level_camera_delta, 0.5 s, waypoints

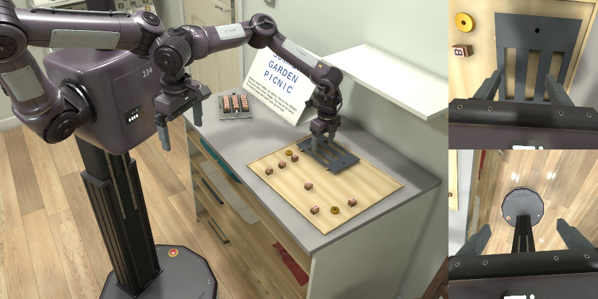R -128 578 811, 0 100 0, -59 0 -81, 110. L 335 948 1226, -1 100 0, 84 1 54, 73. Base. Camera 1004, -3 62 79, 100 4 0

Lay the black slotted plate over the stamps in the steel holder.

R499500501 L515501494500500499499 B500500500
